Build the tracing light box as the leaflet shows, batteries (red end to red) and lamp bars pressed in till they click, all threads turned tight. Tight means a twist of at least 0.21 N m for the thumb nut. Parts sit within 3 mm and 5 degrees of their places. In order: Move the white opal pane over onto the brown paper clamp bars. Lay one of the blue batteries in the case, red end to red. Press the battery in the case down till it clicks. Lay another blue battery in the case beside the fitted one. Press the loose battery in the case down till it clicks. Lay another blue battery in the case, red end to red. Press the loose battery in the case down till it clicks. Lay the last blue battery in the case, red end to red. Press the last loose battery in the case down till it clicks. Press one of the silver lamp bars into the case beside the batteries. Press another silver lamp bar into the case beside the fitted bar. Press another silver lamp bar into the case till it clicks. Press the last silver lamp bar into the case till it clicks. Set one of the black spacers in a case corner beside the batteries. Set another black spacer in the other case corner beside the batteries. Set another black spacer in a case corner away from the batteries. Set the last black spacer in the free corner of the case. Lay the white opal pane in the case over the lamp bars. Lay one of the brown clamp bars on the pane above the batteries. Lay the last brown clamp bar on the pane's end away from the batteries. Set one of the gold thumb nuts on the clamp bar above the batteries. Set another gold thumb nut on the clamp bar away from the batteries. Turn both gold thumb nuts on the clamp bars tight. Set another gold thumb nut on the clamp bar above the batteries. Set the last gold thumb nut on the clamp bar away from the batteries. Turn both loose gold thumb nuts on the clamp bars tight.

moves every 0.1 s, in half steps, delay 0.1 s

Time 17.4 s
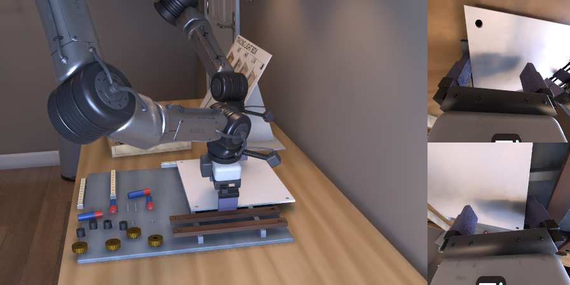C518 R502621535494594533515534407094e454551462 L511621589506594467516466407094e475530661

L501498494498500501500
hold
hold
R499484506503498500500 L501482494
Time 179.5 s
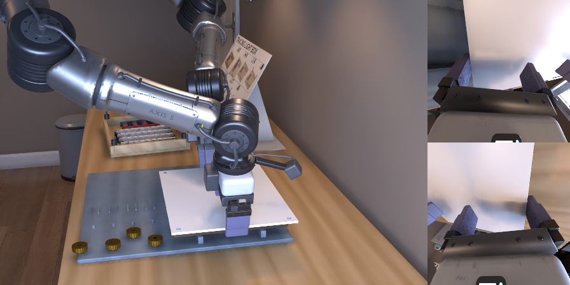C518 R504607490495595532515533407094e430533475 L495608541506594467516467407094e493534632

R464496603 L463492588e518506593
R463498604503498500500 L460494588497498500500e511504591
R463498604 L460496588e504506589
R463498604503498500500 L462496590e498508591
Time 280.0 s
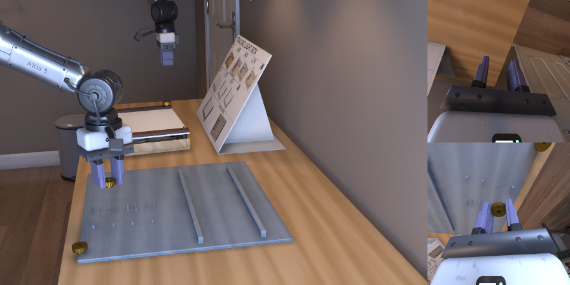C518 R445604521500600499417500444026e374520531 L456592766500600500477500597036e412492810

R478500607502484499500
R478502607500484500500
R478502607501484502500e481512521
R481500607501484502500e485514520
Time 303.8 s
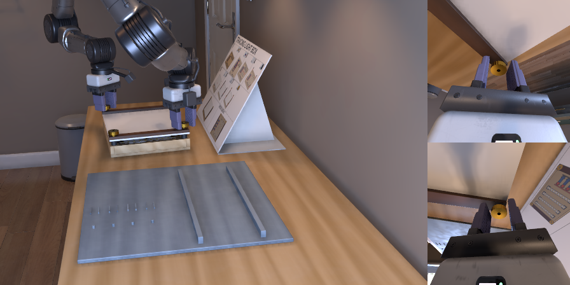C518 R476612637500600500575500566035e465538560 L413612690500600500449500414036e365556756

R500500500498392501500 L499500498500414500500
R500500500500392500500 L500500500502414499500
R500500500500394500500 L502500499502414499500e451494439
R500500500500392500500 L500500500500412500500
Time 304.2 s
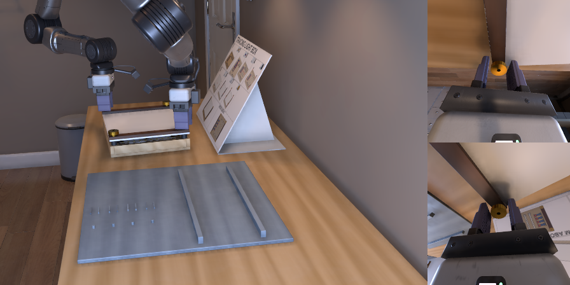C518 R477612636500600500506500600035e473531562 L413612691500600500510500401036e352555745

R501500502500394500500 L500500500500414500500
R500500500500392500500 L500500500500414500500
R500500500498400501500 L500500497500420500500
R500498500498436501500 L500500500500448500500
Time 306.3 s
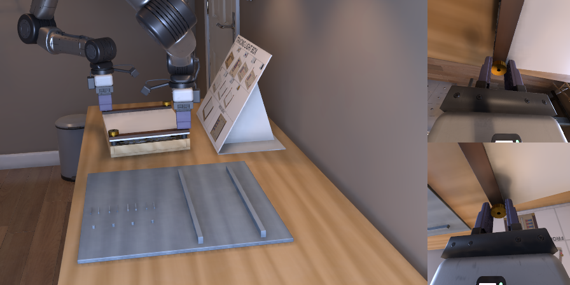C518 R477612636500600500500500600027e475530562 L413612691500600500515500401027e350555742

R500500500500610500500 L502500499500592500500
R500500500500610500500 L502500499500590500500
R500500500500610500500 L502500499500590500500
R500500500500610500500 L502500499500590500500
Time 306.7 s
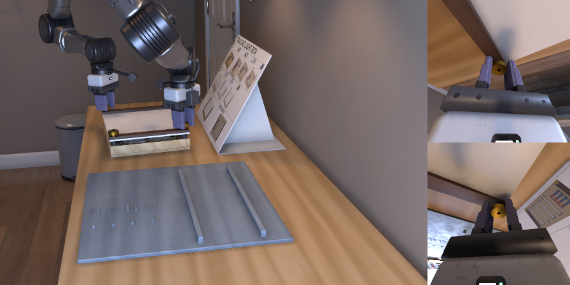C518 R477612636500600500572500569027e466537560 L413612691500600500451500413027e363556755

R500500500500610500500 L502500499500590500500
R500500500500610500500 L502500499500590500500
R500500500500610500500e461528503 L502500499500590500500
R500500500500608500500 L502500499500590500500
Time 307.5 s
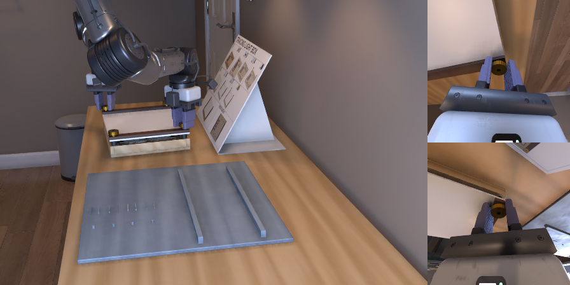C518 R477612636500600500566500425027e447550562 L413612691500600500403500526027e388555768

R498500501500610500500 L499500498500590500500
R498500501500610500500 L499500498500590500500
R498500501500608500500e446526528 L499500498500590500500
R498500501500608500500 L499500498500590500500
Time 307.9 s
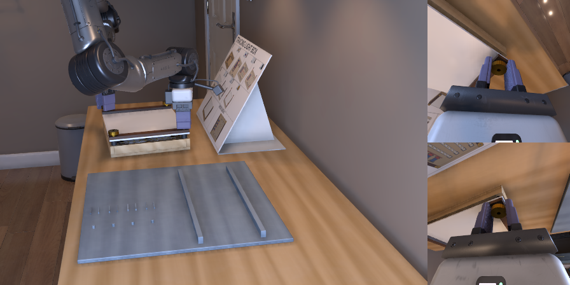C518 R477612636500600500482500402027e433558568 L413612691500600500446500584027e404552771

R498500501500610500500 L499500498500588500500
R498500501502610499500 L499500498500588500500
R498500501502610499500e440526550 L499500498500590500500
R498498501500610500500 L499500498500590500500e571482492
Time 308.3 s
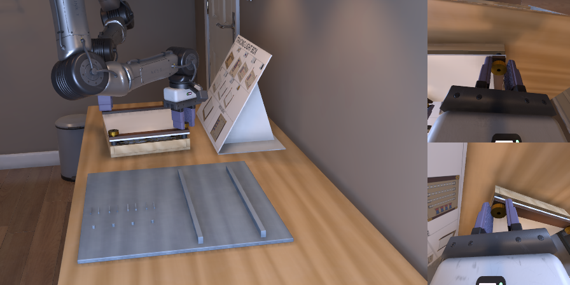C518 R477612636500600500416500445027e420564577 L413612690500600500509500600027e417549770

R500498503500608500500 L498500501500588500500
R500498503502608499500 L498500501500588500500
R500498503502610499500e443514576 L498500501500590500500
R500498503500610500500 L498500501500590500500
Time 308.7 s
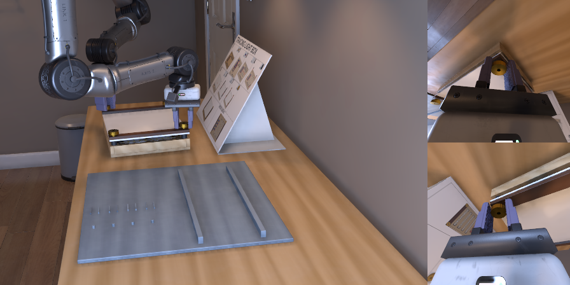C518 R477612636500600500403500522027e408567592 L413612690500600500568500573027e432545767

R500498503500602500510 L498500501500582500510
R500498503500564500509e473498550 L498500501500552500509
R500498503500524500500
L500498500500502500500
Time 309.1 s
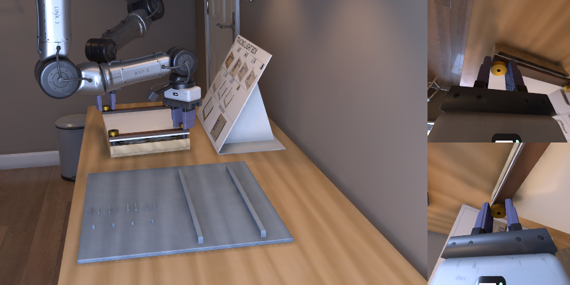C518 R477612636500600500424500565029e402567603 L413612691500600500591500541035e440542764

hold
hold
R500500500500492500500 L502500499500494500500
R500500500500456500500 L500500500500464500500
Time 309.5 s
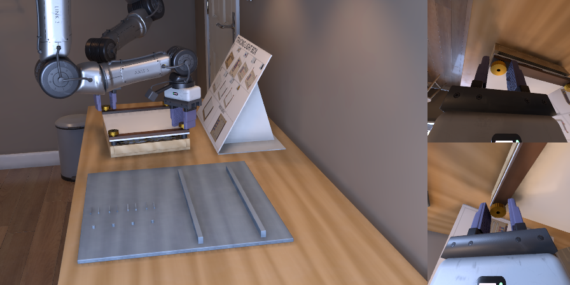C518 R476612636499600500424500565036e402567603 L413612691500600500591500541036e440542764

R500500500500414500500e536500430 L500500500500430500500
R502500499500394500500 L499500498500414500500
R502500499500390500500 L499500498500410500500
R500500500502390499500e558486423 L500500500500410500500
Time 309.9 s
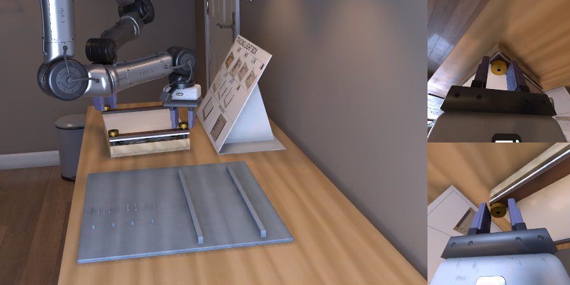C518 R477612636500600499400500500036e411567588 L413612690500600500553500585036e428546768

R500500500501390502500 L500500500500410500500
R502500499501392502500 L500500500500412500500
R501500502500392500500 L501500502500412500500
R498500501500390500500e564472446 L500500500502410499500
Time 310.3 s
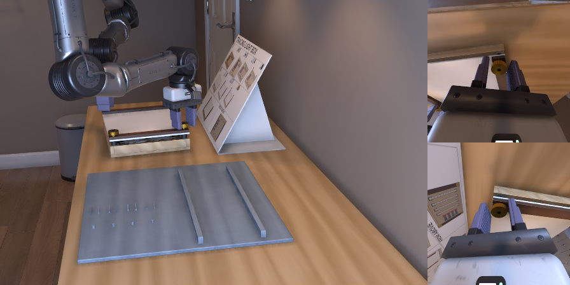C518 R477612636500600500424500435036e420564577 L413612691499600500499500600036e418549770

R499500498500390500500 L499500498502410499500
R503500498501390502500 L502502499500410500500
R500500500501392502500 L501502502500412500500
R501500502500390500500 L498500501500412500500
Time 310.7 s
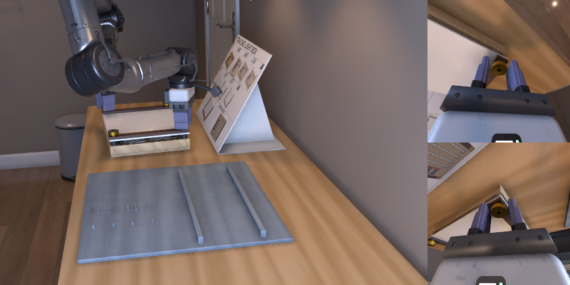C518 R477612636500600500505500400036e436556566 L413612691500600500431500573036e401552770

R500498500500392500500 L499500498500412500500
R500500500498392501500 L500500500502412499500
R500500500500390500500 L500500500502410499500
R500500500500390500500 L499500498499410498500
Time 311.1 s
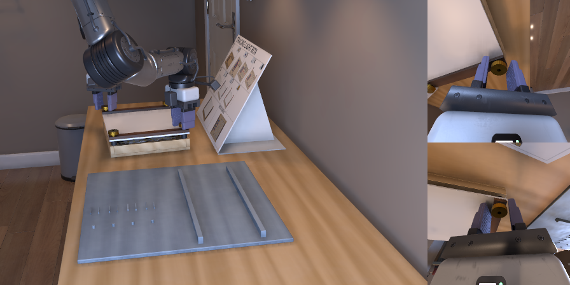C518 R477612636500600500575500434036e447550562 L413612691500600500401500516036e389554768

R500498500500390500500 L499500498499410498500
R502500499498392501500e553466493 L500500500500412500500
R500500500498390501500 L500500500500412500500
R502500499500392500500 L502498499500412500500
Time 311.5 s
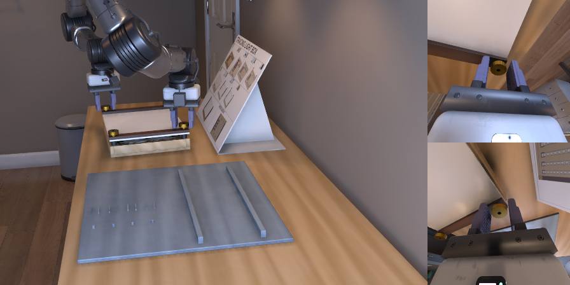C518 R477612636500600500600500508036e458543560 L413612690500600500412500452036e376556763

R500500500501390502500 L500498500500410500500
R500500500501390502500 L500500500500410500500
R501498502500390500500 L500500500502412499500
R498498501500392500500 L500500500500412500500
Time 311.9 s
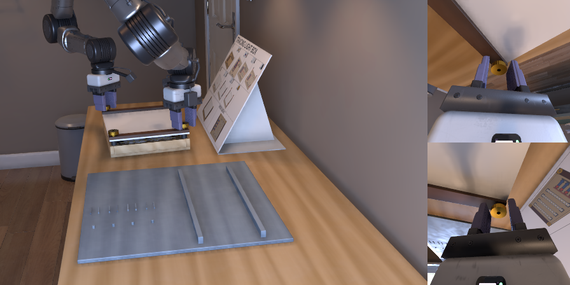C518 R477612636500600500571500571036e465538560 L413612691500600500453500412036e366556757

R500500500500392500500 L500500500500412500500
R500500500500390500500 L500500500500412500500e447494443
R500500500500390500500 L499500498500412500500
R501500502500392500500 L500500500502410499500
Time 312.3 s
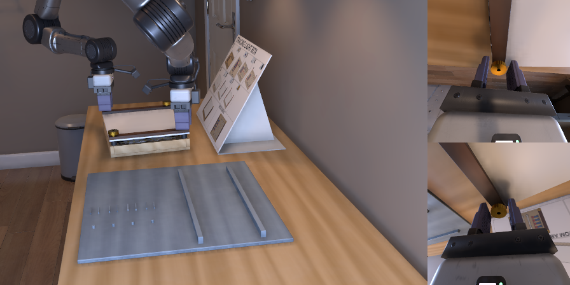C518 R476612636500600500488500599036e475530563 L413612691500600500524500403036e350555742

R500500500500390500500 L500500500501410502500
R500498500500390500500 L500500500500412500500e457486424
R500498500500398500500 L502500499502418499500
R501500502500436500500 L500500500502448499500
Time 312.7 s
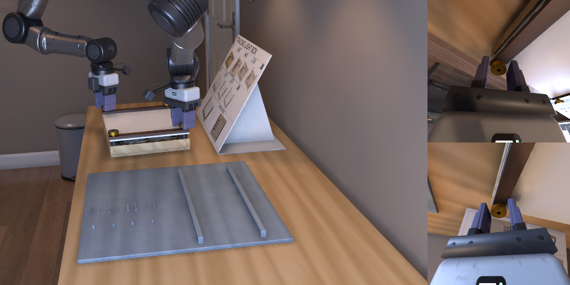C518 R477612637500600500421500562036e483523567 L413612691500600500577500437036e341552726

R500500500500476500500 L499500498500480500500
R500500500500496500500
R500500500500500500464 L501500502500500500464
hold
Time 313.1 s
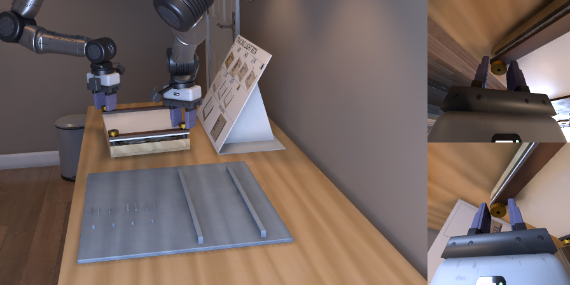C518 R477612636500600500415500553036e484522567 L413612691500600500583500444036e339551723

R500500500 L500500500
hold
hold
hold
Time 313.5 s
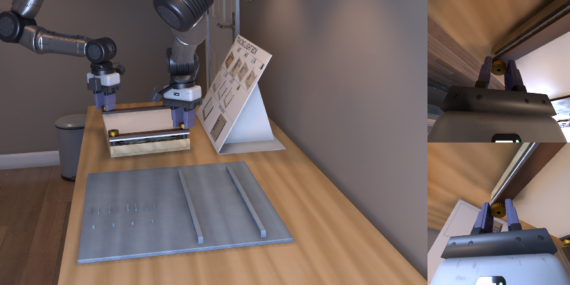C518 R477612636500600500415500553026e484522567 L413612691500600500583500444027e339551723

hold
hold
R500500500500544500500 L500500500500538500500
R500500500500590500500 L500500500500574500500e536516574
R500500500500610500500 L500500500500590500500
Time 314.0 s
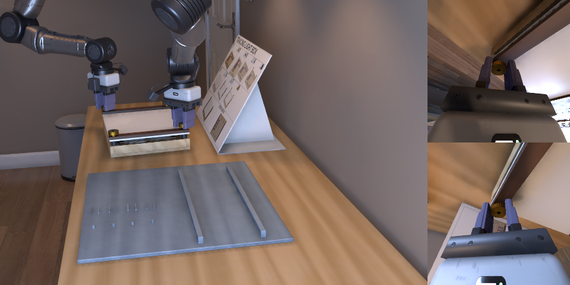C518 R477612636500600500428500570026e483523567 L413612691500600500572500430027e340552726

R498500501500610500500 L500500500500590500500
R498500501500610500500 L500500500500590500500
R498500501500610500500 L500500500500590500500
R498500501500610500500e467528491 L500500500500590500500e561508567
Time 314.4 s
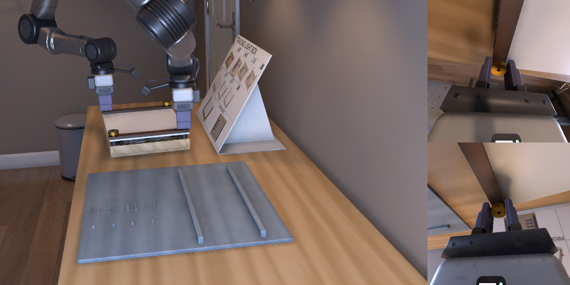C518 R477612636500600500501500600026e474531563 L413612690500600500514500401027e351555742

R498500501500608500500 L500500500500590500500
R498500501501608502500 L500500500500590500500
R498500501501610502500 L500500500500590500500
R498500501500610500500 L500500500500588500500
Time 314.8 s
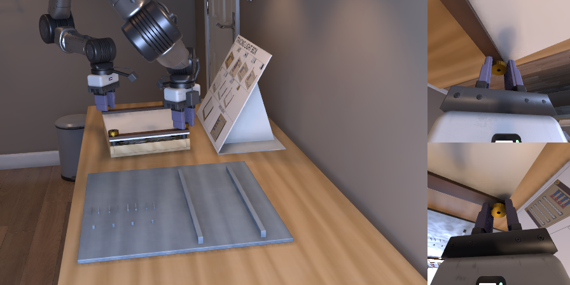C518 R477612636500600500579500562026e464538560 L413612690500600500443500418027e367556757

R498500501500610500500 L500500500500588500500
R498500501500610500500 L500500500500590500500
R500500503502610499500 L500500500500590500500
R500500503502610499500 L500500500500590500500
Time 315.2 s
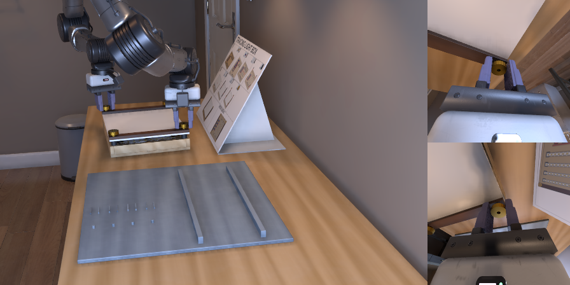C518 R477612636500600500599500486026e455545560 L413612690500600500405500470027e379555764

R500500503500610500500 L500500500500588500500
R500500503500610500500 L500498500500588500500
R500500503500610500500e454528513 L500498500500590500500
R500500503502610499500 L500498500500590500500
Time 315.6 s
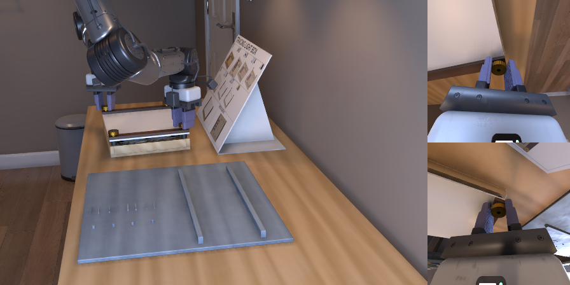C518 R477612636500600500558500419026e445552562 L413612690500600500406500534027e392554769

R500500503502610499500 L500498500500588500500
R500500503500610500500 L500498500500588500500
R500498503500608500500 L500498500500590500500
R500498503500608500500 L500498500500590500500e568486505
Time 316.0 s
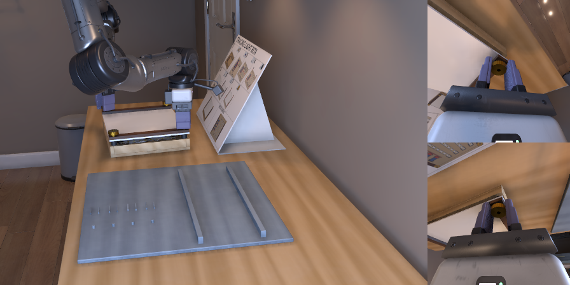C518 R477612636500600500482500402026e433558568 L413612690500600500446500584027e404552771

R500498503500610500500 L500498500500590500500
R501498502500610500500e443526543 L500498500500588500500
R500498503500610500500 L500498500500588500500
R500498503500608500500 L500498500500590500500
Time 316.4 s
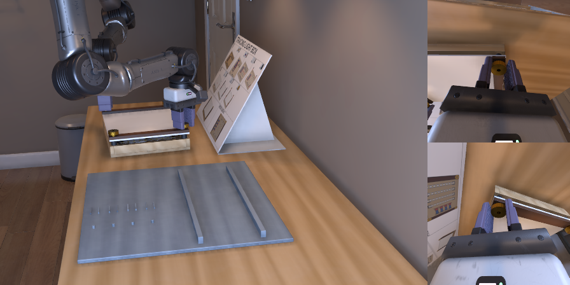C518 R477612636500600500416500445026e420564577 L413612690500600500509500600027e418549770

R500498503502610499500e440518563 L500498500500590500500
R500498503502608499500 L500498500500588500500
R501498502500610500500 L500498500500588500500
R500498503500610500500e448508582 L500498500500590500500
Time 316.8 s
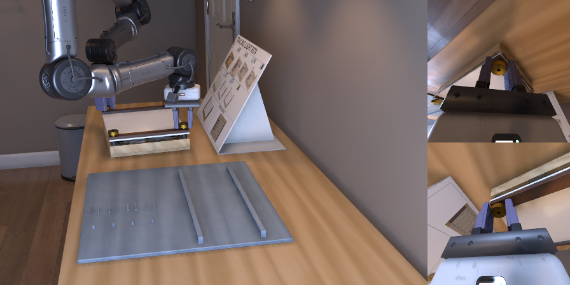C518 R477612636500600500401500512026e411566587 L413612690500600500562500579027e428546768

R500498503500602500510 L500498500500584500510
R498498501500564500500 L500498500500552500509
R498498501500526500500 L500498500500520500500
hold
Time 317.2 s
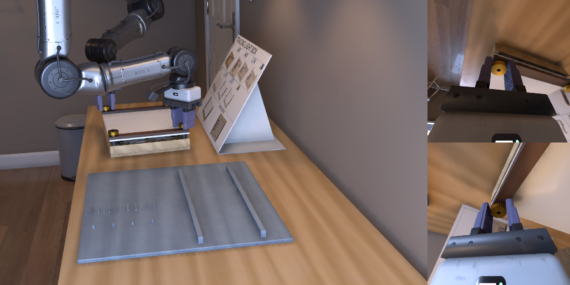C518 R476612636499600500424500565033e402567603 L413612690500600500591500541027e440542764

hold
hold
R501500502500490500500 L500500500500494500500
R501500502500454500500e520502458 L500500500500464500500
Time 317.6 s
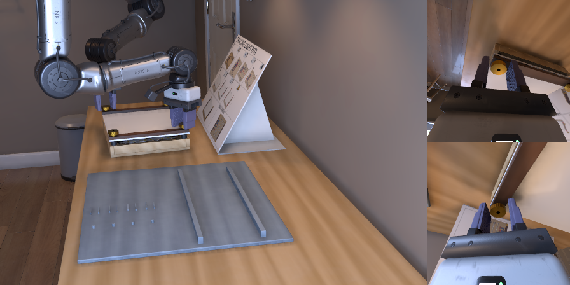C518 R476612636499600500424500565036e402567603 L413612690500600500591500541036e441542764

R503500500502414499500 L500500500500430500500
R500500497500394500500 L499500498500412500500
R500500500500390500500e555488418 L500500500500410500500
R500500500500392500500 L501500502500410500500
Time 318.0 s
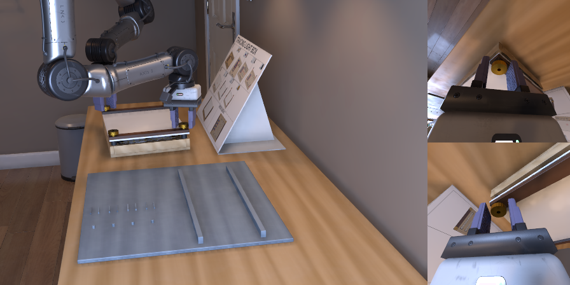C518 R476612637500600500400500500036e411566587 L413612690500600500554500584036e428546768

R502500499500390500500 L502500499500410500500
R500500500501390502500 L500500500500412500500
R500500500501390502500e566476442 L500500500502412499500
R500500500500392500500 L500500500502412499500
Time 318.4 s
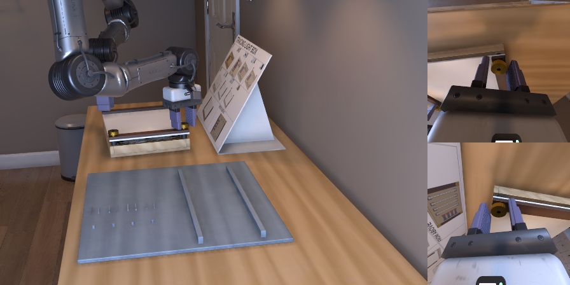C518 R477612637500600500431500427036e424562574 L413612691500600500490500600036e414550771

R502498499500392500500 L499500498500410500500
R500498500501392502500 L498500501500410500500
R500500500501392502500 L501500502500412500500
R500500500500390500500 L500500500500412500500
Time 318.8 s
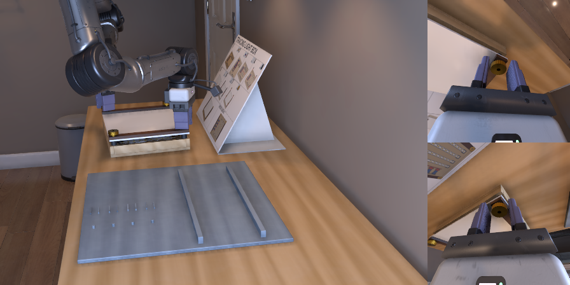C518 R476612636500600500504500400036e436556566 L413612691500600500432500573036e401552770

R500500500500390500500e561466477 L499500498500410500500
R500500500500390500500 L500500500502410499500
R502500499500392500500 L502500499502412499500
R500500500498392501500 L500500500500412500500
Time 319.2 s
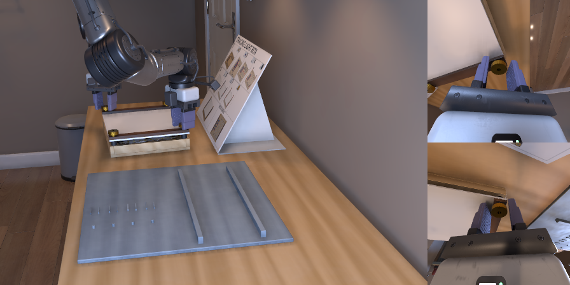C518 R477612636500600500568500427036e446551562 L413612691500600500403500524036e392554769

R500500500498390501500 L498500501500410500500
R501500502500390500500 L500500500502410499500
R500498500500390500500 L500500497500412500500
R500498500500390500500 L499500498499412498500
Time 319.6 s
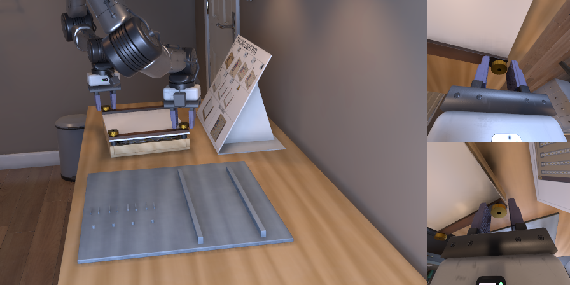C518 R476612636500600500600500508036e458543560 L413612690499600500412500452036e376556762

R500500500500392500500 L501500502502412499500
R500500500501390502500 L500500500500410500500
R502500499498390501500 L500500500500410500500
R501500502500390500500 L499500498500410500500
